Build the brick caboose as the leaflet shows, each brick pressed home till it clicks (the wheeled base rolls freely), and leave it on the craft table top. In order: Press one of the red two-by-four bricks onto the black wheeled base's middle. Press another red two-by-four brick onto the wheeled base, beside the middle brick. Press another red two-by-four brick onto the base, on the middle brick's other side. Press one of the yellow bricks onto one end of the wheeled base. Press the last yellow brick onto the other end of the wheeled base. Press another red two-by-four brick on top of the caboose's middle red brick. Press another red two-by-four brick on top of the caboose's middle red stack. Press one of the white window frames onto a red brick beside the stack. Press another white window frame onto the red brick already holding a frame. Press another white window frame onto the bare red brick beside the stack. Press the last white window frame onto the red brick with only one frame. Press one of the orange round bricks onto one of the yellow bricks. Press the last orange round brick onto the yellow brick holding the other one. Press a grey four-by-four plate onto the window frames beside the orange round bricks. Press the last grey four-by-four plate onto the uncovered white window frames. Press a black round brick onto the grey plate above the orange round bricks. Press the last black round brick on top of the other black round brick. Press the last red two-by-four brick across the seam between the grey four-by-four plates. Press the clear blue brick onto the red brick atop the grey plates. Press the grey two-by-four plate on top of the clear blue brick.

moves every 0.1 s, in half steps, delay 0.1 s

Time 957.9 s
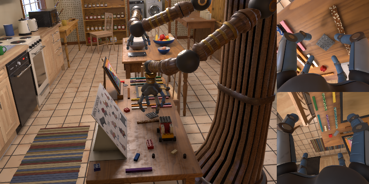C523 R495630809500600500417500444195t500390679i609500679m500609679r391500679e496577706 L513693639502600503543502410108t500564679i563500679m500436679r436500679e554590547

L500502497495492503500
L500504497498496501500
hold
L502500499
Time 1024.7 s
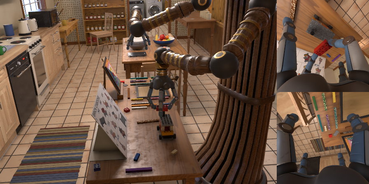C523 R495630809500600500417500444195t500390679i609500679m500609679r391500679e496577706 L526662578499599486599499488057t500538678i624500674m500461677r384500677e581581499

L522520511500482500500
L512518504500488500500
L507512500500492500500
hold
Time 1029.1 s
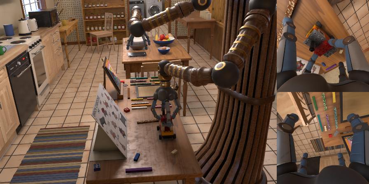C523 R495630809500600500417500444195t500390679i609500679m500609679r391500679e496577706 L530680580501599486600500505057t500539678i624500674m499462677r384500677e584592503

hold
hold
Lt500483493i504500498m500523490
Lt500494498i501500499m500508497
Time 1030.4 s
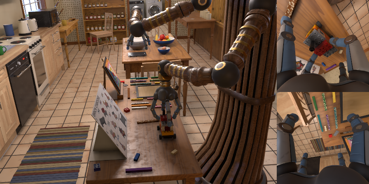C523 R495630809500600500417500444195t500390679i609500679m500609679r391500679e496577706 L530680580501599486600500505068t500544679i628500672m500457677r377500674e584592503

L502494499i510500493r484500489
L502488499i513500489m500498501r488500491
L502480499i513500490r492500493
L502472499r495500495e490486497
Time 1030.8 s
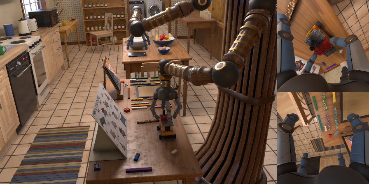C523 R495630809500600500417500444195t500390679i609500679m500609679r391500679e496577706 L530679580501599486600500505072t500546679i636500666m500455678r360500662e584592503

L504460499i509500492e488480494
L504450499i505500496r497500497e488480494
L502444499i504500496r497500497e488478494
L502440499r497500497
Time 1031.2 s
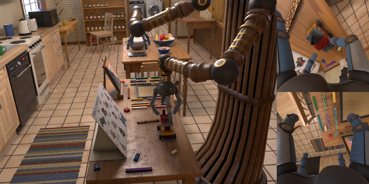C523 R495630809500600500417500444195t500390679i609500679m500609679r391500679e496577706 L530669580500599486600500505072t500546679i644500659m500454679r359500662e583587501

L503446500i501500499
L502456499r497500498
L502472499
L503488500r495500496
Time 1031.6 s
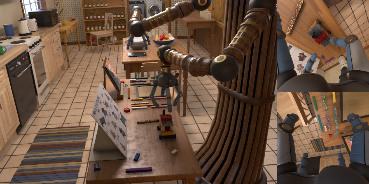C523 R495630809500600500417500444195t500390679i609500679m500609679r391500679e496577706 L530658580500599486600500505072t500546679i646500657m500454679r360500663e581583499

Lr495500495
L503498498
Lr497500497
Lr495500496
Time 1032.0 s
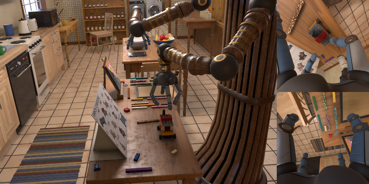C523 R495630809500600500417500444195t500390679i609500679m500609679r391500679e496577706 L530657580501599486600500505072t500546679i646500658m500454679r358500661e581583500

B500500499
B501503492
Lr499500499 B502507478
B503511462
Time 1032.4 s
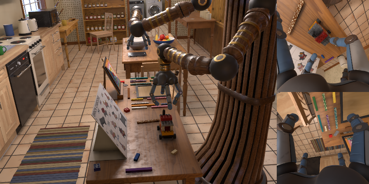C523 R498630810500600500416500446195t500390679i609500679m500609679r391500679e498577709 L529657582501599486600500503072t500546679i646500658m500454679r354500657e577583500

B504515450
B505518440
B506520433
B507521430
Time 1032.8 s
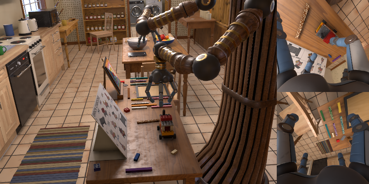C523 R528630824500600500408500460195t500390679i609500679m500609679r391500679e513577725 L522657593498599486599500487072t500546679i646500658m500454679r354500657e554583505

L502500499 B507520432
B506519437
B505516446
B504512457
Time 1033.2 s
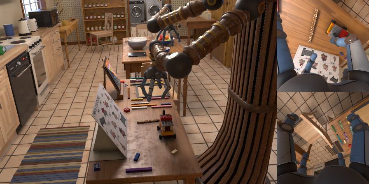C523 R568630834500600500402500479195t500390679i609500679m500609679r391500679e532577740 L516658608496599486595500467072t500546679i646500658m500454679r354500657e531583516

B502508472
B501504487
hold
hold
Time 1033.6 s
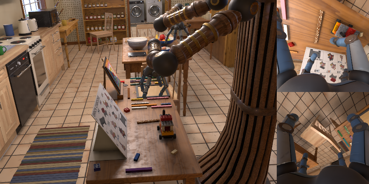C523 R582630835500600500401500486195t500390679i609500679m500609679r391500679e538577743 L514657614495599487592500461072t500546679i646500658m500454679r354500657e524583520

hold
hold
hold
hold
Re498504501 Le497504502
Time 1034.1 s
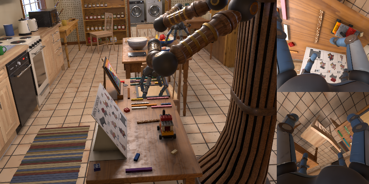C523 R582630835500600500401500486195t500390679i609500679m500609679r391500679e538577743 L514657614495599487592500461072t500546679i646500658m500454679r354500657e525583519

R502496499 L502498499
Re497510502 Le495510503
Re497514502 Le494514502
Re495516503 L503498498e492518503
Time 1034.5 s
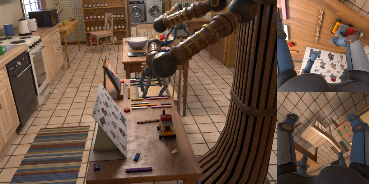C523 R582630835500600500401500486195t500390679i609500679m500609679r391500679e538579743 L514658614494599487592500461072t500546679i646500658m500454679r354500657e524586519

Re496514505 Le492518503
R502496496e496518505 Le491520504
Re495520506 Le491522504
Re496520508 L502498499e491524504
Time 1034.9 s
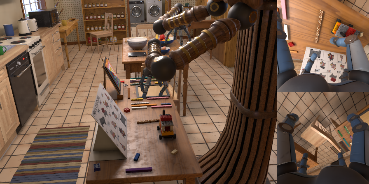C523 R582630835500600500401500486195t500390679i609500679m500609679r391500679e537582744 L514657614494599487592500461072t500546679i646500658m500454679r354500657e523589519

Re496520508 Le489522505
Re496520508 Le489522505
Re499520508 Le489524505
Re499520508 Le492524506
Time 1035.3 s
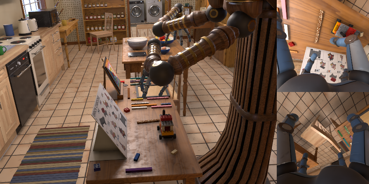C523 R582630835500600500401500486195t500390679i609500679m500609679r391500679e536587746 L514657614494599487592500461072t500546679i646500658m500454679r354500657e520595519

Re497518507 Le492522506
Re497518507 Le491520504
Re497520507 Le489520505
Re497520507 L503500498e490522507
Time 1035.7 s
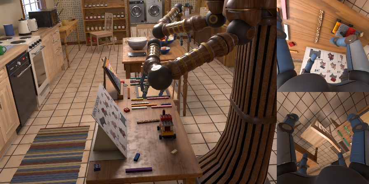C523 R582630835500600500401500486195t500390679i609500679m500609679r391500679e536592748 L514657614494599487592500461072t500546679i646500658m500454679r354500657e519600520

R502498499e499518506 Le492520506
Re499514506 L500500497e493516505
Re500510503 Le493512505
Re500510503 Le496510505
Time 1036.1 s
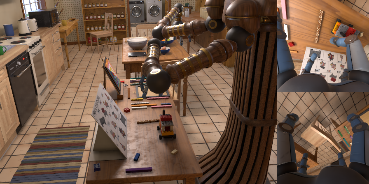C523 R582630835500600500401500486195t500390679i609500679m500609679r391500679e535595749 L514657614494599487592500461072t500546679i646500658m500454679r354500657e517604520

R503500498e498508501 Le496508505
Re500508500
hold
hold
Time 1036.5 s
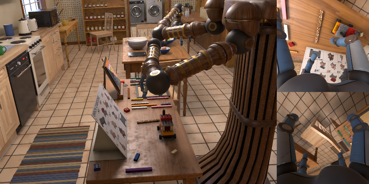C523 R582630835500600500401500486195t500390679i609500679m500609679r391500679e536596750 L514657614494599487592500461072t500546679i646500658m500454679r354500657e517604521

L503502498
hold
hold
L503494483502508499500t500498500m500503500e500478483
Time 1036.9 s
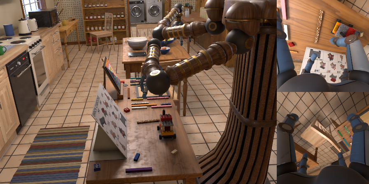C523 R582630835500600500401500486195t500390679i609500679m500609679r391500679e536596750 L514657614495599487592500461072t500546679i646500658m500454679r354500657e517605521

L503488466503514498500t500492500m500508500e502444457
L502480450505518497500t500489500m500512500e508420435
L503476434504518495500t500489500m500511500e519408423
L502472416504516495500t500495498i498500501m500509497r502500502e538416407
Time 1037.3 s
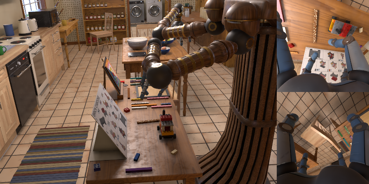C523 R582630835500600500401500486195t500390679i609500679m500609679r391500679e536596750 L514654604495599490586499450052t500535679i646500658m500464679r354500657e519589508

L499472401505516494500t500499500i500500499m500502500r501500500e558446398
L497474395505518494500t500498500i501500500m500504499e571472399
L495478396504518495500t500491497i497500503m500513495r503500502
L494486397502516496500t500499501i501500500m500501501r497500497
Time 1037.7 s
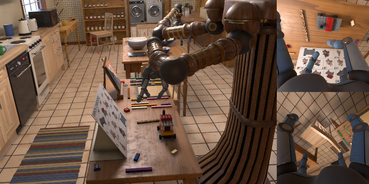C523 R582630835500600500401500486195t500390679i609500679m500609679r391500679e536596750 L513648583498600494579498438041t500531678i645500658m500471677r359500662e534580484

L494492397501516494500t500497499i498500502m500506498r496500497
L492496395501516494500t500504502i502500498m500493503r497500498
L490500392502516496500r495500496e588494433
L489506388502518496500r497500497e591496438
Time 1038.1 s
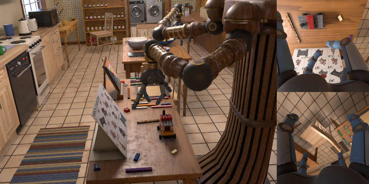C523 R582630835500600500401500486195t500390679i609500679m500609679r391500679e536596750 L512648563500600496571497430039t500530678i644500659m500472677r357500661e549581471

L488506386502518496500t500501501e588500448
L487508387502516496500e582502457
L483510389502516496500e572500467
L478512396502516496500e555502478
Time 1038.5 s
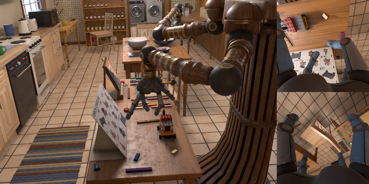C523 R582630835500600500401500486195t500390679i609500679m500609679r391500679e536596750 L508650535504600499559497420044t500532679i646500657m500468678r355500658e574580457

L474512404502516496500e540500484
L465514412502518496500e523502491
L456516421502518496500e506506498
L448522426500516497500e491506504
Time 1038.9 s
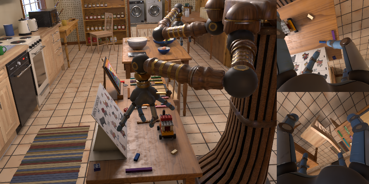C523 R582630835500600500401500486195t500390679i609500679m500609679r391500679e536596750 L500653516507600501548498412044t500532679i646500657m500468678r354500658e580581455

L442532428500516497500e479510508
L436538430502516499500e469514512
L430544432502516499500e457518518
L427550434502518499500e448522524
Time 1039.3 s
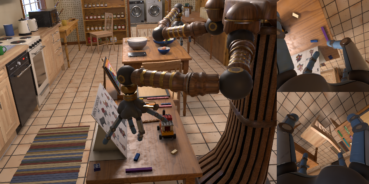C523 R582630835500600500401500486195t500390679i609500679m500609679r391500679e536596750 L486661500511599503536499407044t500532679i646500657m500468678r354500658e575584457

L426554440502518499500e440524530
L426556447500516497500e435524536
L426556457500516497500e431536544
L420560473
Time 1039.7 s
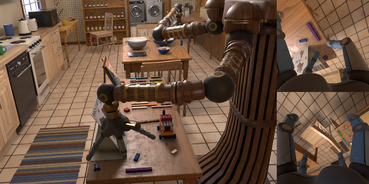C523 R582630835500600500401500486195t500390679i609500679m500609679r391500679e536596750 L470673487515599504523501403044t500532679i646500657m500468678r354500658e561590464

L416564488
L417562507
L426558523
L443544537
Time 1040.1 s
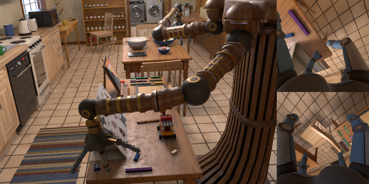C523 R582630835500600500401500486195t500390679i609500679m500609679r391500679e536596750 L454686487516599505522501403044t500532679i646500657m500468678r354500658e548596475

L459530546
L468520549498502504500e461506542
L474514550
L477510548
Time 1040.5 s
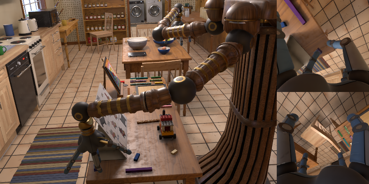C523 R582630835500600500401500486195t500390679i609500679m500609679r391500679e536596750 L444692497515599503522500402044t500532679i646500657m500468678r354500658e536600487

L481506545
L487504534
L492500520
L497500510
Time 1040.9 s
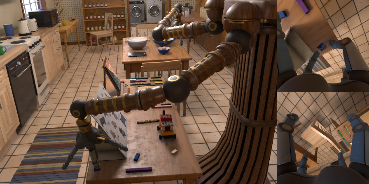C523 R582630835500600500401500486195t500390679i609500679m500609679r391500679e536596750 L441694505514599503522500402044t500532679i646500657m500468678r354500658e533601492

hold
hold
hold
L500502507
L499506513500502500500
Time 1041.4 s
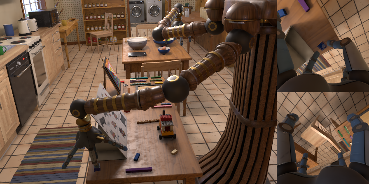C523 R582630835500600500401500486195t500390679i609500679m500609679r391500679e536596750 L440694505514599503522500402044t500532679i646500657m500468678r354500658e532601492

L498508511
L499510508
L501510504
L503512500
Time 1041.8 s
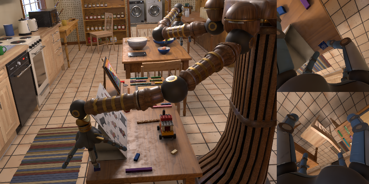C523 R582630835500600500401500486195t500390679i609500679m500609679r391500679e536596750 L440696508514599503521500402044t500532679i646500657m500468678r354500658e531603494

L503516498
L502520499
L503520500
L503518500500500503500
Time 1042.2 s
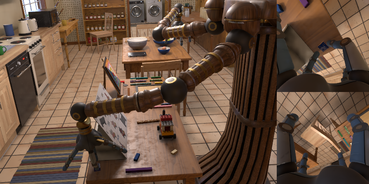C523 R582630835500600500401500486195t500390679i609500679m500609679r391500679e536596750 L440700508514599503521500402044t500532679i646500657m500468678r354500658e531605496

L502510499
L503504498
hold
L502500499t500495500m500504501
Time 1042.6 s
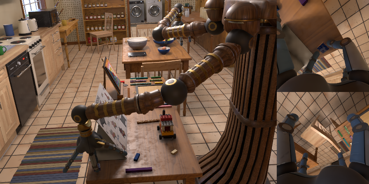C523 R582630835500600500401500486195t500390679i609500679m500609679r391500679e536596750 L440702508513599503521500402044t500532679i646500657m500468678r354500658e532606496

hold
Lt500494500m500505500
Lt500495500m500506500
Lt500495500m500506500
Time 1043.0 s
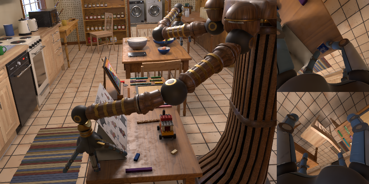C523 R582630835500600500401500486195t500390679i609500679m500609679r391500679e536596750 L439702508513599503521500402035t500526679i646500657m500472679r354500658e531606496

Lt500495500m500506500
Lt500499499m500502499
Lt500494496i498500502m500510494r502500502
Lt500488493i493500506m500519489r508500506
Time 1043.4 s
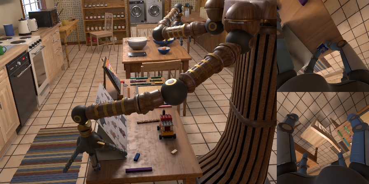C523 R582630835500600500401500486195t500390679i609500679m500609679r391500679e536596750 L440702508513599503521500402028t500524679i646500658m500476679r355500658e531606496

Lt500483491i492500506m500524486
L503496498i492500506r508500506
L503492498i492500506m500522488r508500506e487492506
L503486498t500485492i492500505r508500505
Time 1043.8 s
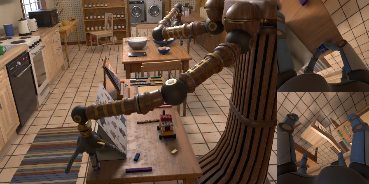C523 R582630835500600500401500486195t500390679i609500679m500609679r391500679e536596750 L440702508513599503521500402026t500522678i636500665m500477678r364500665e531605495

L502478496i492500505r508500505
L504472492i492500505r508500505
L506466484i492500505r508500505
L509462474i492500504r508500504
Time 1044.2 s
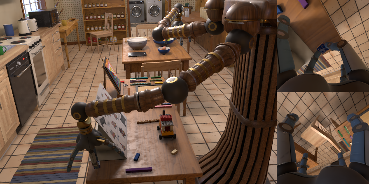C523 R582630835500600500401500486195t500390679i609500679m500609679r391500679e536596750 L440696506513599503521500402026t500522678i627500671m500477678r374500672e532602493

L509462464i492500504r509500504
L510468461i493500504r508500504
L511476463
L508484470i496500502
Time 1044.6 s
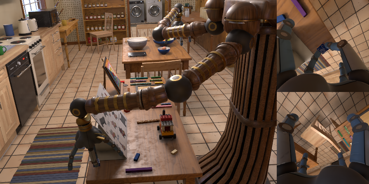C523 R582630835500600500401500486195t500390679i609500679m500609679r391500679e536596750 L442689498513599503521500402026t500522678i618500676m500477678r384500676e535599488

L506488481
L505492489
hold
hold
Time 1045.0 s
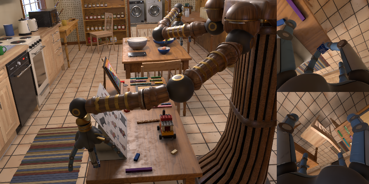C523 R582630835500600500401500486195t500390679i609500679m500609679r391500679e536596750 L442688496513599503521500402026t500522678i616500677m500477678r385500677e536598487

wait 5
L504482499500496500500e494486502
L512464499500490500500
L530452498500484500500
L553452499500478500500
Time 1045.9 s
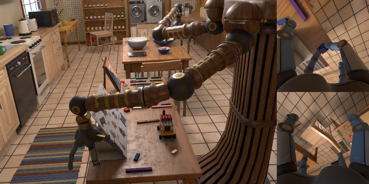C523 R582630835500600500401500486195t500390679i609500679m500609679r391500679e536596750 L444683496513599503526500403026t500522678i616500677m500477678r385500677e539595482

L576454500500474500500e565488440
L596462508502470499500e577494436
L603472521504470499500e585502440
L601480532504470499500e580508451
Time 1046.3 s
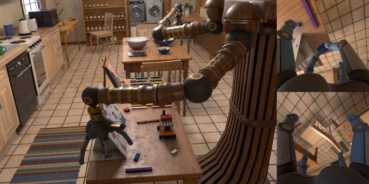C523 R582630835500600500401500486195t500390679i609500679m500609679r391500679e536596750 L458675496511599504543499410026t500522678i616500677m500477678r385500677e552593471

L595484545503468498500e570512463
L590484559502468496500e553512475
L579484571500470497500e540514484
L572484581502470499500e526514492
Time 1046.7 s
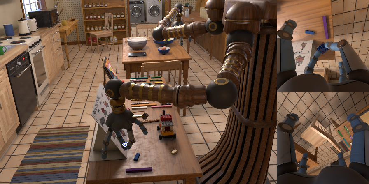C523 R582630835500600500401500486195t500390679i609500679m500609679r391500679e536596750 L481670508509599508565500424026t500522678i616500677m500477678r385500677e572595460

L565484586503468498500e517512496
L561484589503468498500
L556486593502470499500
L554488594502470499500
